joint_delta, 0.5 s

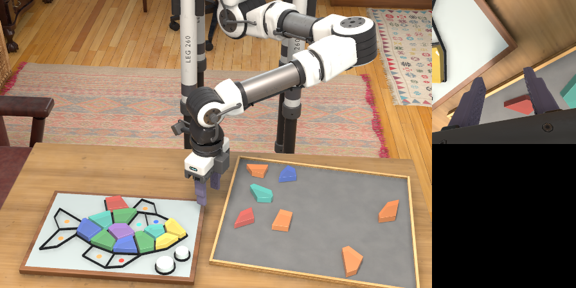R joints -49 101 96 114 82 81 52, 682 -58 70, -2 1 -100, -90 44 2, 48. Torso joints 668. Base. Camera 1680 18 946, -80 -5 -60, -6 100 0

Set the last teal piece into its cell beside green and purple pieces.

R305495503610530481608500 T499
